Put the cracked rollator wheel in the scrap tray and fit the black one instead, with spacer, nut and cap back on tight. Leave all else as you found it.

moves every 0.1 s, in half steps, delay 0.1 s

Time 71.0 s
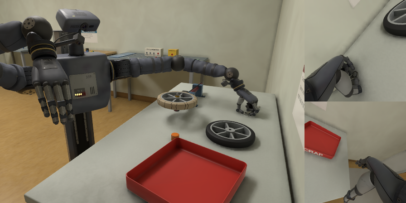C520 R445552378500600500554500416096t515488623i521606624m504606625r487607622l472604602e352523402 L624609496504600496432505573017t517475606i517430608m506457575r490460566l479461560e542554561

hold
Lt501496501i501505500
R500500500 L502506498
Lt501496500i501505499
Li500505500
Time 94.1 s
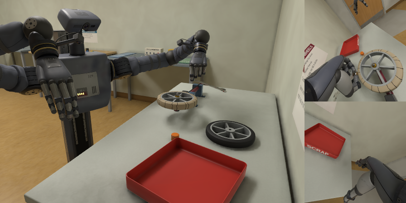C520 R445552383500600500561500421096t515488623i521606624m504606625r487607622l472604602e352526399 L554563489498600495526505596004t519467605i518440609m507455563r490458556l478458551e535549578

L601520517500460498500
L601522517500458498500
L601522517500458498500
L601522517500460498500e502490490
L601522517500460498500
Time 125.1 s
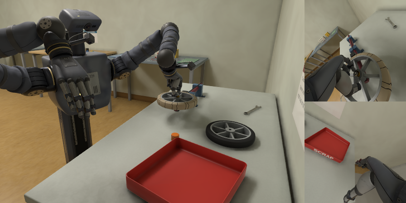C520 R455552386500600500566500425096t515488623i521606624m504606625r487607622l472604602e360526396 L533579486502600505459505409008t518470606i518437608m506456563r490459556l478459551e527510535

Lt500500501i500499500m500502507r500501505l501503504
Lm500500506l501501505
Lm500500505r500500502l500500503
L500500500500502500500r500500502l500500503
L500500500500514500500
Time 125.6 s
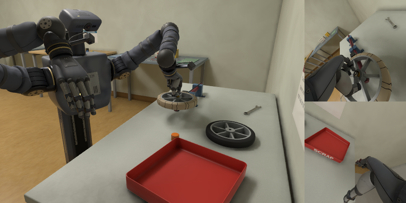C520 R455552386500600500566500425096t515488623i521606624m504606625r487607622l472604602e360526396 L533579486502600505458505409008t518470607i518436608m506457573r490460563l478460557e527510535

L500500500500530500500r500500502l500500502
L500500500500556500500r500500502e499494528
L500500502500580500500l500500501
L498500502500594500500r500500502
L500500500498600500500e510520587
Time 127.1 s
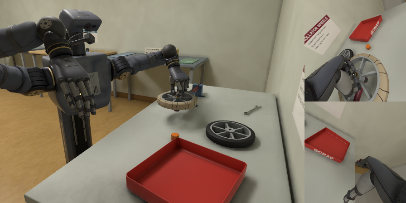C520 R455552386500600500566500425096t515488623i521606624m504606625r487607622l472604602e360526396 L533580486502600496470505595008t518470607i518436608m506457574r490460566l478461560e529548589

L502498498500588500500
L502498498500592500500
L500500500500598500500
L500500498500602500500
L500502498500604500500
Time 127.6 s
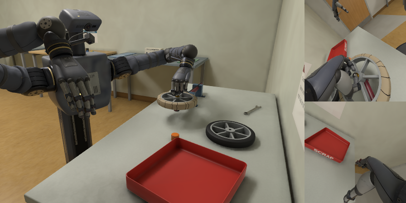C520 R455552386500600500566500425096t515488623i521606624m504606625r487607622l472604602e360526396 L533579485497600497562504578008t518470607i518436608m506457574r490460566l478461560e534544579

L500502496500602502500
L500500496500594502500
L500500498498574500500e515482431
L498500500500550500500t500497500i500503500
L498498502500526498500t500495500i500505500
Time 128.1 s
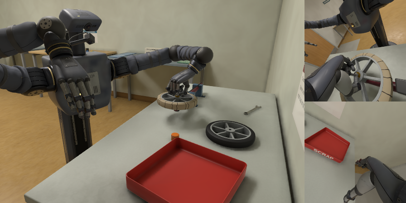C520 R455553386500600500566500425096t515488623i521606624m504606625r487607622l472604602e360526396 L533579485494600499598506516008t518470607i518436608m506457574r490460566l478461560e539540561

Lt500497500i501505500
L500500500t500501499i501505500
Li501505500
Li500505500
Lt500499499i500501499
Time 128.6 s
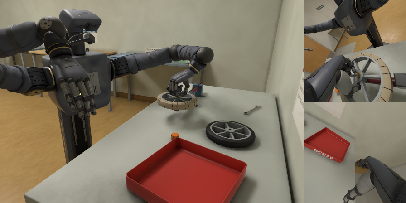C520 R455552386500600500566500425096t515488623i521606624m504606625r487607622l472604602e360526395 L533579485495600499599505509004t518469606i519443608m506457574r490460566l478461560e540539558

Lt500496499i500502498m500500499r500500498l501500499
Lt501494498i501504497m500500497r500500497l501500497
Lt501494498i501505497
Lt500494498i501507497m500500497r500500497l501500497
Lm500500497r500500497
Lm500500497l500500498
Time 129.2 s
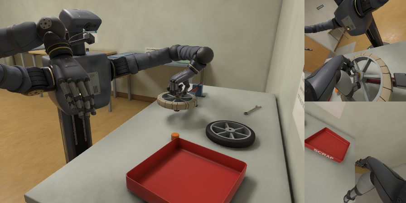C520 R455552386500600500566500425096t515488623i521606624m504606625r487607622l472604602e360526395 L533579485495600499599505509002t518467606i518443608m506457570r491460562l479461556e540539558

Lm500500497r499500497l500500498
hold
Lm500500497r500499497l500499498
L500502500500488500500
L500502500500472500500
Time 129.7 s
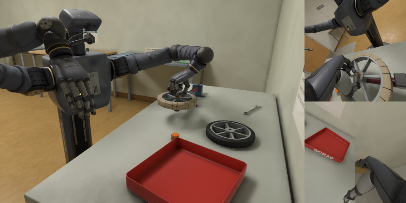C520 R455552386500600500566500425096t515488623i521606624m504606625r487607622l472604602e360526395 L533579485495600499599505513002t517467607i518443608m506457565r490459558l479460553e539539559

L502500502500446500500t501494497m500499498r499499498l500499499
L502500502500420500500e483514573
L502502502500406500500
L502502504500398500500m500499499r500498499l500499499
L500502504500398500500
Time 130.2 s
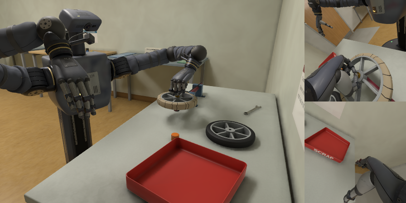C520 R455552386500600500566500425096t515488623i521606624m504606625r487607622l472604602e360526395 L534579485497600497572505569002t517466606i518443609m506456563r490458556l478459552e536543573

L500500502498400500500
L498498502498404500500
L498498502498406500500
L498500502498408500500
L496500502500408500500e498484500
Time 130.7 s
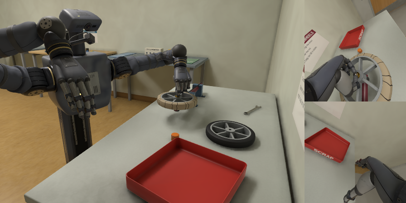C520 R455552386500600500566500425096t515488623i521606624m504606625r487607622l472604602e360526396 L534579485500600495488505599002t517466606i518443608m506455563r490457556l478458551e529550589

L496500502500408500500
L496498502500406498500
L496500502500404498500
L496500500500400500500e522420413
L494500500500396500500
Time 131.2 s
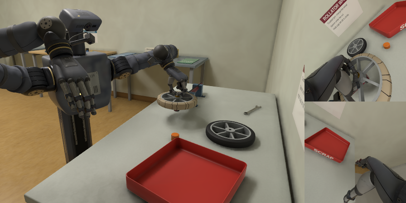C520 R455552386500600500566500425096t515488623i521606624m504606625r487607622l472604602e360526395 L534579486503600497416504553002t517466606i518443609m506455563r490457556l478458551e532541581

L494498500502394498500
L494500498502394498500e502426380
L494500498502394498500e485424387
L494498498502394500500e473428399
L494500498502398500500e466436412
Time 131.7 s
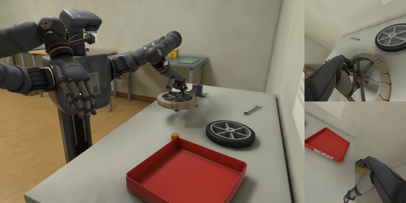C520 R455552386500600500566500425096t515488623i521606624m504606625r487607622l472604602e361526396 L534579487504600502409505458002t517466606i518443609m506455563r490457556l478458551e533520552

L496498498502404500500e471456429
L496498498502424500500e478472449
L496500496500450500500t501497499i502507497e482476465
L498500498500474498500t500499500i500503499
L498500498t500501500i499500500
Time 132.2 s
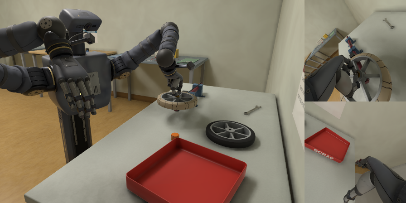C520 R455552386500600500566500425096t515488623i521606624m504606625r487607622l472604602e360525395 L533579486502600504458505409002t517466606i519442609m506455563r490457556l478458551e526509536

Lt500502500i499498500
L498500498t500503500i500497499
Lt500504500i500497499
Lt500502500i500497500
Li500498500
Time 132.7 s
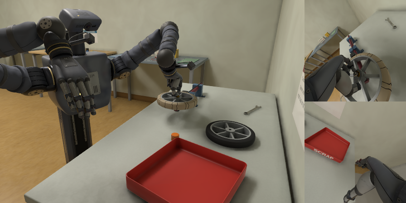C520 R455552386500600500566500425096t515488623i521606624m504606625r487607622l472604602e360525395 L533579486502600505458505409009t517470606i518437609m506455563r490457556l478458551e526509535

Li500498500m500501502r500501502l500501501
Lm500501506r500502504l501502503
Lm500502507r500503505l501502506
Li500500499m500501507r500501506l500500504
Lm500500505l500501502
Lm500499504r500500504l500500502
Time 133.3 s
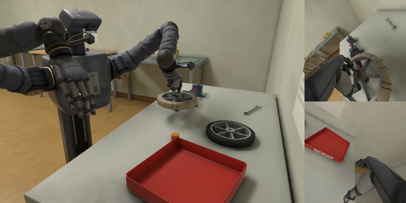C520 R455552386500600500566500425096t515488623i521606624m504606625r487607622l472604602e360525395 L533579486502600505458505409008t517470606i518436608m506457571r490459562l478460556e526509535

L500500500500512500500r500500502
L500500500500528500500r500500502
L500500500500552502500l500500501
L500500500500578502500e500498548
L500498502498594500500
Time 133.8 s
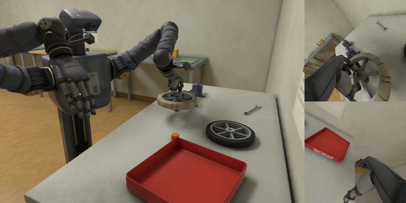C520 R455553386500600500566500425096t515488623i521606624m504606625r487607622l472604602e360525395 L533579486503600504439505421009t517470606i518436608m506456574r490459566l478460558e527509538

L498498502498600500500l501500501
L498500500500604500500
L500502498500604500500l501501501e529580609
L500500500500604500500e527608615
L502500502500604498500
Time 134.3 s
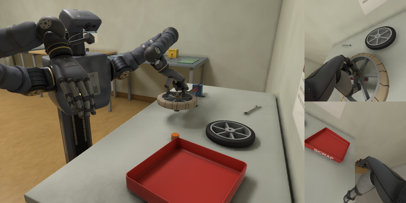C520 R455552386500600500566500425096t515488623i521606624m504606625r487607622l472604602e360526396 L533579485504600500400504504009t517470606i518436608m506456574r490459566l479460559e531519562

L500500502498602498500
L500500500498598500500
L500500500500594500500
L502500500500590500500
L502502498500588502500
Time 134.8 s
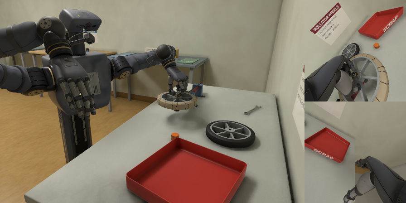C520 R455552386500600500566500425096t515488623i521606624m504606625r487607622l472604602e360526395 L533579486503600496446505584009t517470606i518436608m506456574r490459566l479461560e530545587

L502500498500588502500
L502500500500590500500
L502500498500596500500
L500500498500600500500
L500500498498602500500
